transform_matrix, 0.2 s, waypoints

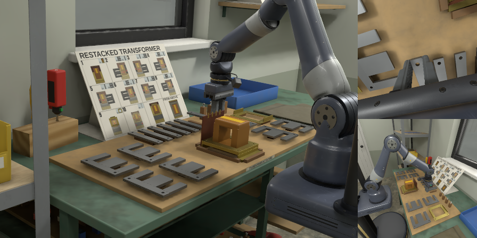R 512 -109 941, -1 1 -100, -1 100 1, 21. Base. Camera -356 1169 1375, 60 -75 -28, -77 -64 6
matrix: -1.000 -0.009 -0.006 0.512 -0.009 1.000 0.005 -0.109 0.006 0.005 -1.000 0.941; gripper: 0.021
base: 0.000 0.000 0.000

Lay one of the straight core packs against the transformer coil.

matrix: -1.000 0.000 0.000 0.464 0.000 1.000 0.000 -0.101 0.000 0.000 -1.000 0.949; gripper: 0.000
base: 0.000 0.000 -0.001
